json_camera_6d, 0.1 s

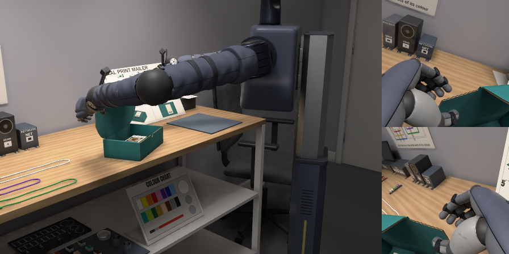R -236 -154 1809, -26 77 -58, -95 -11 29, 29, tips 15 24 124, 21 69 125, 4 69 125, -13 70 122, -27 72 109. L -338 -55 1507, 22 33 92, 95 12 -27, 29, tips 15 -25 124, 21 -69 126, 4 -70 125, -12 -70 122, -28 -72 109. Base. Camera 1418, -1 -96 -28
{"right": {"position": [-0.236, -0.154, 1.809], "rotation": [-0.157, -0.629, -0.762, -0.951, -0.111, 0.287], "gripper": 0.029, "thumb": [0.015, 0.024, 0.124], "index": [0.021, 0.069, 0.125], "middle": [0.004, 0.069, 0.125], "ring": [-0.013, 0.070, 0.122], "little": [-0.027, 0.072, 0.109]}, "left": {"position": [-0.338, -0.055, 1.507], "rotation": [0.205, -0.936, 0.288, 0.954, 0.125, -0.274], "gripper": 0.029, "thumb": [0.015, -0.025, 0.124], "index": [0.021, -0.069, 0.126], "middle": [0.004, -0.070, 0.125], "ring": [-0.012, -0.070, 0.122], "little": [-0.028, -0.072, 0.109]}, "base": [0.000, 0.000, 0.000]}

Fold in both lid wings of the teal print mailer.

{"right": {"position": [-0.242, -0.135, 1.796], "rotation": [-0.138, -0.629, -0.765, -0.953, -0.125, 0.274], "gripper": 0.029, "thumb": [0.015, 0.025, 0.124], "index": [0.021, 0.069, 0.125], "middle": [0.004, 0.069, 0.125], "ring": [-0.013, 0.070, 0.122], "little": [-0.027, 0.072, 0.109]}, "left": {"position": [-0.335, -0.049, 1.520], "rotation": [0.204, -0.935, 0.289, 0.953, 0.122, -0.276], "gripper": 0.029, "thumb": [0.015, -0.025, 0.124], "index": [0.021, -0.069, 0.126], "middle": [0.004, -0.069, 0.125], "ring": [-0.012, -0.069, 0.122], "little": [-0.027, -0.071, 0.110]}, "base": [0.000, 0.000, 0.000]}
